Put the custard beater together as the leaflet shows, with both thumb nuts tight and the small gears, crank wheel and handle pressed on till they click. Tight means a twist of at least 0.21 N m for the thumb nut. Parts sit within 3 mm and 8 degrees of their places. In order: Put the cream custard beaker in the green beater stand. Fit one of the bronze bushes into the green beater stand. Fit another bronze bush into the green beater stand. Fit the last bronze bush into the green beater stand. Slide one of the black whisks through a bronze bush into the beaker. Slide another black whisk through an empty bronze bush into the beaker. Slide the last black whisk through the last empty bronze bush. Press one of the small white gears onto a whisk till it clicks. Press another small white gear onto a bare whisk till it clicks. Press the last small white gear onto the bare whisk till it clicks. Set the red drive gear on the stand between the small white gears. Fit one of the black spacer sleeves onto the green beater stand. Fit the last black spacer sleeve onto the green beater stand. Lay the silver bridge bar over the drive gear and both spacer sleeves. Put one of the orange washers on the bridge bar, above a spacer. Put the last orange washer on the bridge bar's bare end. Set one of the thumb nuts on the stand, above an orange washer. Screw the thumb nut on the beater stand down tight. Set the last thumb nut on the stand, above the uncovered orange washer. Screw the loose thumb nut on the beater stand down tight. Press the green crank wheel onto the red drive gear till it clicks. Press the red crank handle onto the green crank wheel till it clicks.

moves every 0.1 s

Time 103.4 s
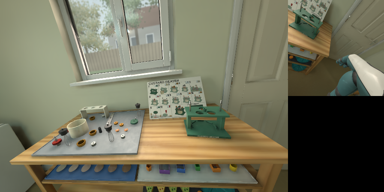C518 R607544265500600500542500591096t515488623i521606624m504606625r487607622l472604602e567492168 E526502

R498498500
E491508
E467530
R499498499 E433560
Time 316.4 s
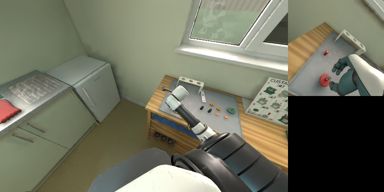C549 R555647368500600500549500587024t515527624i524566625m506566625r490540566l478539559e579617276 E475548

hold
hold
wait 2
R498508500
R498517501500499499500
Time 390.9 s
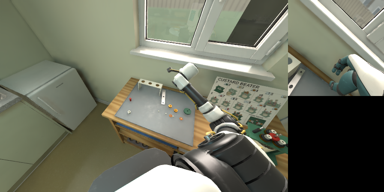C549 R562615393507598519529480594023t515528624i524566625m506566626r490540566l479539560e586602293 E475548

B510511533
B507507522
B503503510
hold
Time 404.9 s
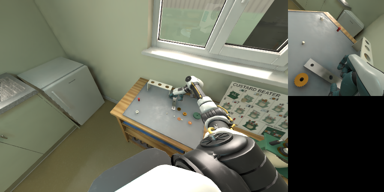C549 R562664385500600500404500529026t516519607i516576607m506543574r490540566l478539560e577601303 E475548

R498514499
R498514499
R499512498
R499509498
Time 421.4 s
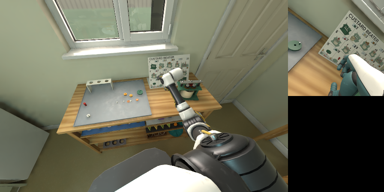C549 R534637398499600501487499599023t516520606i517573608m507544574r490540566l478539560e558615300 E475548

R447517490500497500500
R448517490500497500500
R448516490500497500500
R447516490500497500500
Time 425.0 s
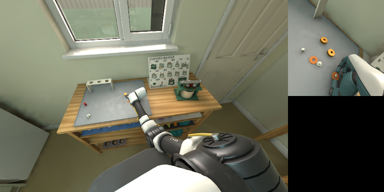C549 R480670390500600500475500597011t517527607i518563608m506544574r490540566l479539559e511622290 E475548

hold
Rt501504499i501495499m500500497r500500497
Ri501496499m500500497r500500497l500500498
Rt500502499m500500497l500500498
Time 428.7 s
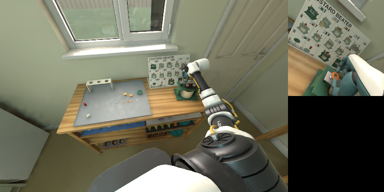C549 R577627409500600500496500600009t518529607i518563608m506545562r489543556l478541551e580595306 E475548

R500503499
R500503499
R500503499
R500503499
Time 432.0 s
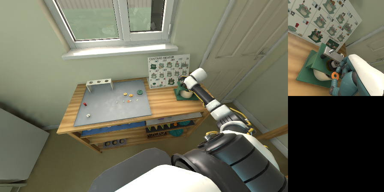C549 R588636394517598495525500597009t518529607i518563608m506544565r490542558l478540553e590597293 E475548

R499498500
hold
R499498501
R499498501
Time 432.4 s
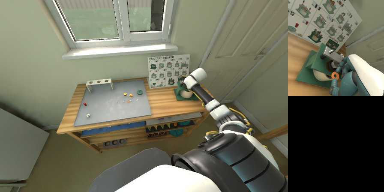C549 R588636395517598495525500597009t518529607i518563608m506544565r490542558l478540553e589598293 E475548

R499498501
R499498501
R500499502
hold
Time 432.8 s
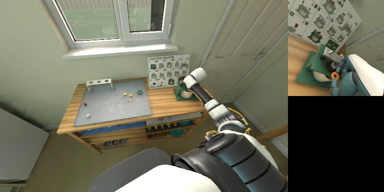C549 R589636396517598496524500597009t518529607i518562608m506544565r490542558l478540553e588598295 E475548

R499498499
R499499499
hold
hold
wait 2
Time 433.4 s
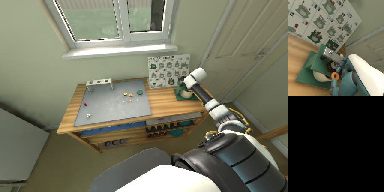C549 R589636395517598496524500597009t518529607i518563608m506544565r490542558l478540553e588598294 E475548

R499497497
R499494494
R499488495
R498483497500499500500
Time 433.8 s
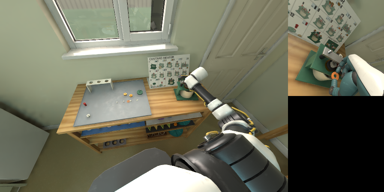C549 R588633394517598496524500597009t518529607i518563608m506544565r490542558l478540553e591596293 E475548

R495481503500496503500
R492481509500492505500
R488485517501489507500
R485490522501488508500
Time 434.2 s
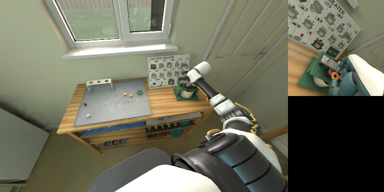C549 R585627399510599498512501599009t518529607i518563608m506544565r490542558l478540553e592592296 E475548

R484494522500488508500
R486494520501489507500
R488495517501491506500
R489496513501494504500
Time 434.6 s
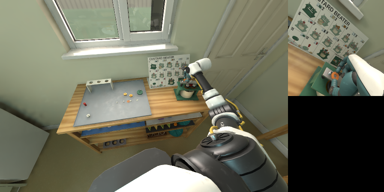C549 R579626407500600499498501600009t518529607i518563608m506544565r490542558l478540553e583594304 E475548

R492499508
R496502504
R498501501
hold
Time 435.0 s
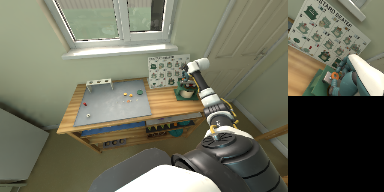C549 R577627410500600499496501600009t518529607i518563608m506544565r490542558l478540553e579595307 E475548

hold
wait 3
R499499499
R499501499
R499503498
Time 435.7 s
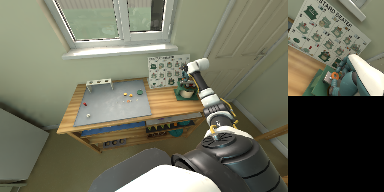C549 R577627410500600500497500600009t518529607i518563608m506544565r490542558l478540553e579595307 E475548

R500503498
R500503498
R499503499
R499503499
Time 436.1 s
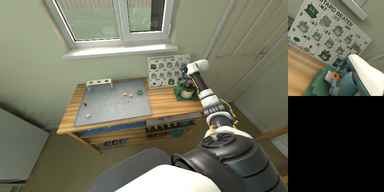C549 R577629410500600500496500600009t518529607i518563608m506544565r490542558l478540553e579596306 E475548

R499504499
R500506499t499503498
R500506500
R499503499
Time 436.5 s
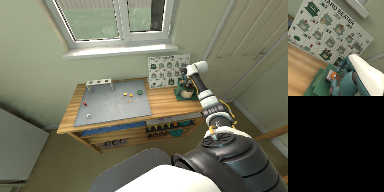C549 R577632409500600499496501600009t518529607i518562608m506544565r490542558l478540553e578597306 E475548

R499502499
hold
hold
hold
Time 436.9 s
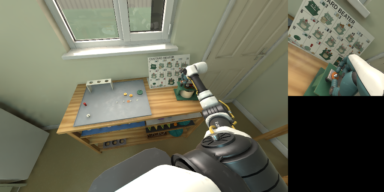C549 R577633409500600499497501600009t518529607i518563608m506544565r490542558l478540553e578597306 E475548

R500498499t499502499i500498499
Rt500499500i500499500
Rt500498500i500502500
Rt500495500i500505500
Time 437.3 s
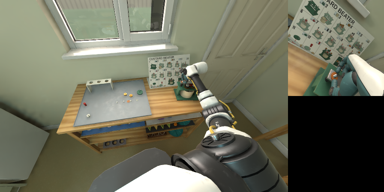C549 R578633409500600500497500600011t517528607i518563608m506544565r490542558l478540553e578597306 E475548

R499498499t499493500i499509500m500500502r500500502l500500502
Rt499495500m500500505r500498503l501498503
Rt499498499m500500506r501497504l501498503
Rm500500506r500498504l501499503
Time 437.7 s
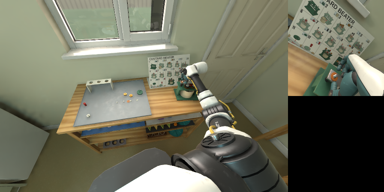C549 R577633409500600499497501600020t516522607i517571608m506544571r490539562l479539556e578597306 E475548

Rr500500502
Rm500500503r500500502
Rr500500502l500500502
Rr500500502
hold
R499496499r500501501
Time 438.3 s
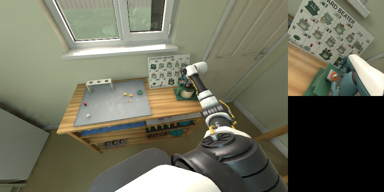C549 R577633409500600499497501600020t516522606i517572608m506544574r490539565l478539559e578597306 E475548

R499488499
R497481498500499500500
R484482495500497500500
R468489493500495500500
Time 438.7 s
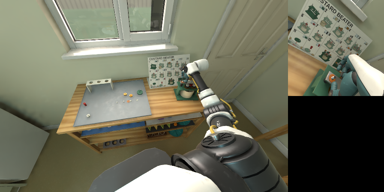C549 R575627409500600500495500600020t516522606i517572608m506544574r490540566l478539559e578596306 E475548

R455500490500493500500
R447509489500492500500
R444515488500492500500
R443516488500492500500
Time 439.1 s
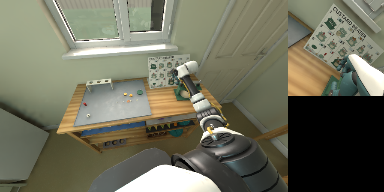C549 R555630405500600500484500599020t516522606i517572608m506544574r490540566l478539559e571604305 E475548

R443515488500491500500
R445514488500491500500
R444514488500491500500
R445514488500492500500
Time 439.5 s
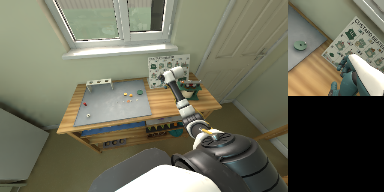C549 R532637400500600500472500596020t516522606i517572608m506544574r490540566l478539559e555614303 E475548

R445514488500492500500
R444514488500492500500
R445514488500492500500
R444515488500492500500
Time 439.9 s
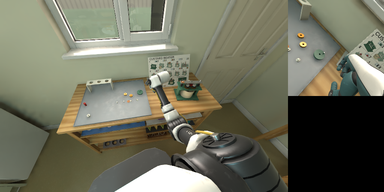C549 R509644396500600500461500592020t516522606i517572608m506544574r490540566l478539559e536620300 E475548

R445514488500492500500
R444514488500491500500
R444515488500491500500
R445514488501492500500
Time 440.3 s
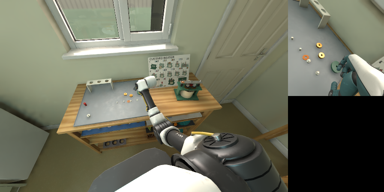C549 R486651391500600499450501587020t516522606i517572608m506544574r490540566l478539559e519621297 E475548

R446514488501492501500
R450513488500492501500
R458513491500494500500
R466514492501495500500
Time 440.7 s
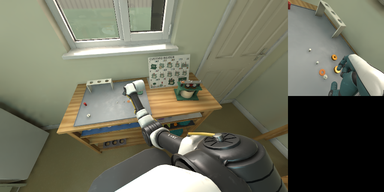C549 R466657387500600500441500581020t516522606i517572608m506544574r490540566l478539559e505618294 E475548

R481515495501496500500
R493514497
R499508499
hold
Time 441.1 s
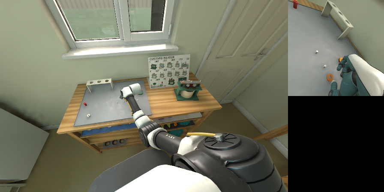C549 R461663386500600500438500578020t516522606i517572608m506544574r490540566l478539559e503617293 E475548

hold
hold
R498505499
R496512500
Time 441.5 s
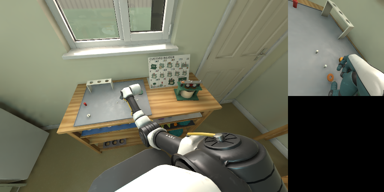C549 R460665386500600500438500579020t516522606i517572608m506544574r490540566l478539559e503617294 E475548

R497515500
R498514500500500500500
R500512499
R500508498
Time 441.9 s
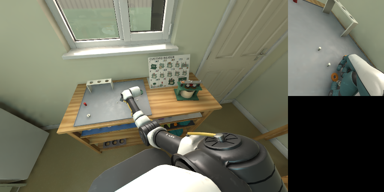C549 R460671387500600500438500579020t516522606i517571608m506544574r490540566l478539559e503617294 E475548

R500503498
hold
R500501498
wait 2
Rt501505500i501495500
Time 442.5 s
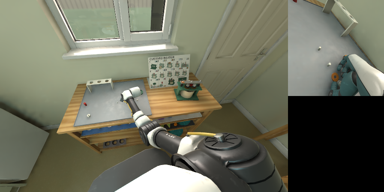C549 R460671387500600500438499579020t516522606i517571607m506544574r490540566l478539559e503617295 E475548

hold
R500500498
R500499498i500496501
Ri500496501
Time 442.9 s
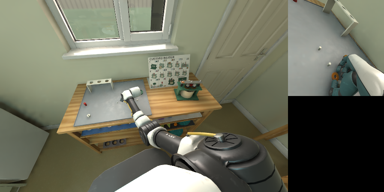C549 R460671387500600500438500579012t517527606i518565607m506544574r490540566l478539559e503617295 E475548

Rt500502500i500496501
Rt500503500i500495500
Rt500504500i500495500
Rt500501499i500499499
Rt501503498i501497498m500500498r500500498l501501499
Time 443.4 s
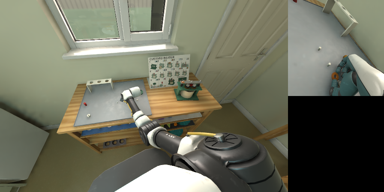C549 R460671387500600500438500579010t517528607i518563608m506544574r490540566l478539559e503617295 E475548

R500500498m500500497r500500497l501501497
Rt500503499m500500497
Rm500500497r500500497l500500498
Rm500500497r500500497l500500498
hold
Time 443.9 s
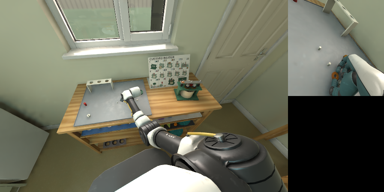C549 R460671387500600500438500579009t518529606i518563608m507544570r490540562l479540556e503617295 E475548

Rm500500497r500500497l500501498
hold
Rm500500497r500501498l500501498
hold
R499498499
R497495500m500501499r499501499
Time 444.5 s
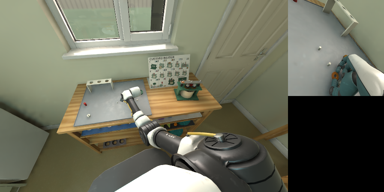C549 R460671387500600500438500579009t518529607i518563608m507544566r490541558l478541553e503617295 E475548

R494492502
R490492504
R486494506
R484497508
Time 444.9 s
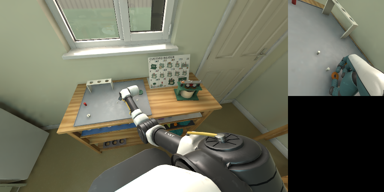C549 R456669389500600500438500578009t517529607i518563608m507545565r490542558l478541553e500614297 E475548

R484495509
R488488506
R494481503
R504478501500501500500
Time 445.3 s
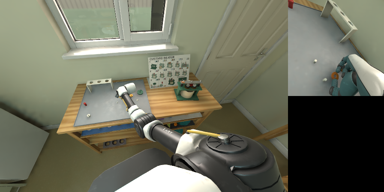C549 R451665392500600500438500579009t517529607i518563608m507545565r490542558l478541553e497609300 E475548

R513479501500503500500
R522484501500504500500
R527488501500505500500
R530489502500505500500
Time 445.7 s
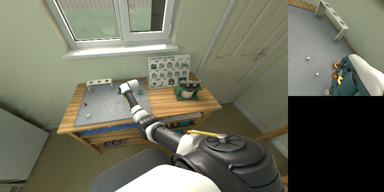C549 R458659393500600500441500581009t517529607i518563608m507545565r490542558l478541553e501612299 E475548

R531489502500505500500
R534487503500505500500
R535487502500505500500
R537487502500506499500
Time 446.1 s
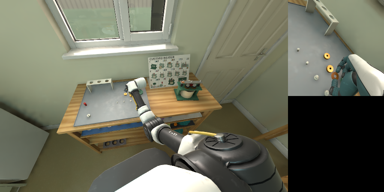C549 R473654394500600500449500586009t517529607i518563608m507545565r490542558l478541553e509617299 E475548

R538487503500506499500
R539486503500506500500
R541485503500506500500
R543485503500507500500
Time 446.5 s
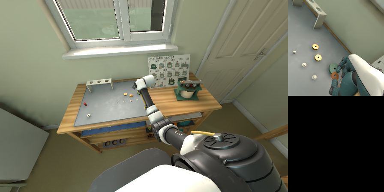C549 R490649396500600500456500590009t517529607i518563608m507545565r490542558l478541553e520619299 E475548

R545485504500507500500
R547484504500508500500
R548483504499508500500
R549482504499508500500
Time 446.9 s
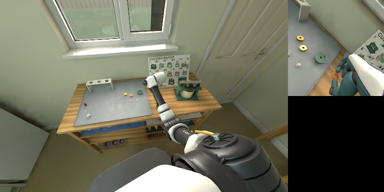C549 R509644398500600500467500594009t517529607i518563608m507545565r490542558l478541553e535619301 E475548

R551482504500508499500
R552482504500508499500
R553481504500508500500
R554481504500508500500
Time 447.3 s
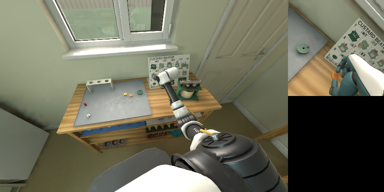C549 R531637400500600500478500598009t517529607i518563608m507545565r490542558l478541553e553615303 E475548

R555481504500509500500
R553481504500509500500
R553481504500509500500
R553481505501508499500
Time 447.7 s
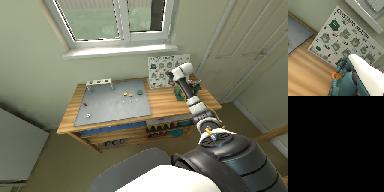C549 R554630403500600499491501600009t517529607i518563608m507545565r490542558l478541553e571606303 E475548

R555482505501508499500
R554481504500509500500
R554481504500509500500
R553481504500509500500
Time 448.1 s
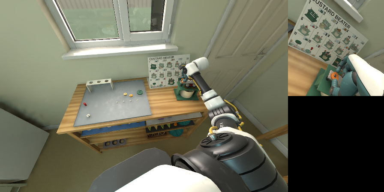C549 R577623405500600500503500600009t517529607i518563608m507545565r490542558l478541553e584594303 E475548

R553481505500509500500
R553481505501508499500
R553483504501508499500
R552490503500508499500
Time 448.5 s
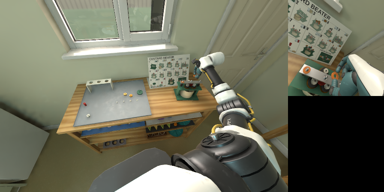C549 R599616408500600500515500599009t517529607i518563608m507545565r490542558l478541553e589585305 E475548

R546499503500508500500
R531513502500507500500
R515524500500506499500
R504526499500504499500
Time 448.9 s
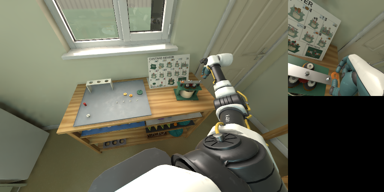C549 R614621409499600499525501597009t517529607i518563608m507545565r490542558l478541553e585584309 E475548

R500519498
R498509498501501499500
hold
hold
